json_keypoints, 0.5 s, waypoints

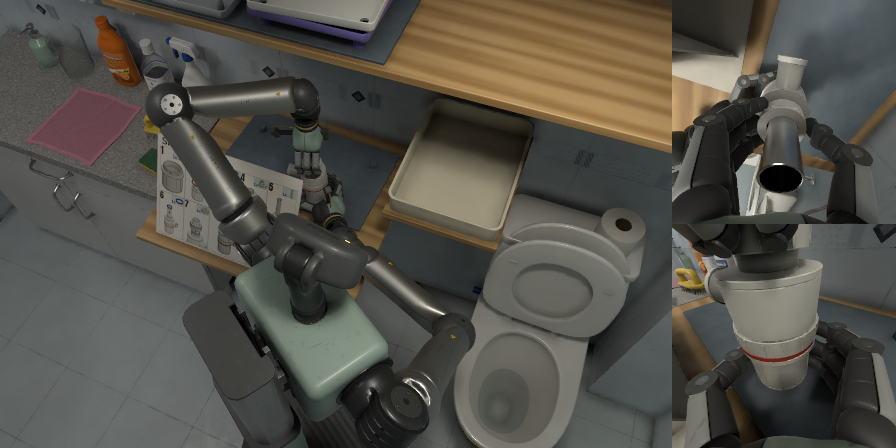R 332 446 46, 25 94 -22, 97 -26 2, 61, tips 0 -44 145, 23 37 147, 0 34 146, -23 34 146. L 329 455 154, 0 0 -100, 68 73 0, 47, tips 0 31 145, 23 -26 146, 0 -34 147, -23 -26 146. Base. Camera -128 -430 1339, 28 48 -83, 83 -56 -4
{"right": {"points": [301.1, 332.4, 72.5, 292.6, 455.9, 45.8, 370.6, 435.2, 47.1], "thumb": [0.0, -44.3, 144.8], "index": [23.0, 37.2, 146.5], "middle": [0.0, 34.1, 146.3], "ring": [-23.0, 33.8, 146.3]}, "left": {"points": [328.3, 455.1, 274.3, 351.8, 479.6, 154.3, 306.0, 430.1, 154.2], "thumb": [0.0, 31.2, 144.7], "index": [23.0, -26.1, 145.8], "middle": [0.0, -34.0, 146.8], "ring": [-23.0, -26.0, 145.7]}, "base": [0.0, 0.0, 0.000]}

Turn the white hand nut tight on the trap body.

{"right": {"points": [301.2, 332.6, 72.4, 300.1, 454.1, 45.9, 363.2, 437.4, 47.1], "thumb": [0.0, -15.2, 139.7], "index": [23.0, 18.8, 143.1], "middle": [0.0, 19.2, 143.4], "ring": [-23.0, 18.9, 143.3]}, "left": {"points": [329.4, 452.5, 273.8, 355.2, 445.5, 153.9, 304.1, 459.0, 153.7], "thumb": [0.0, 20.8, 141.7], "index": [23.0, -23.4, 145.1], "middle": [0.0, -22.0, 144.7], "ring": [-23.0, -23.1, 145.1]}, "base": [0.0, 0.1, 0.000]}
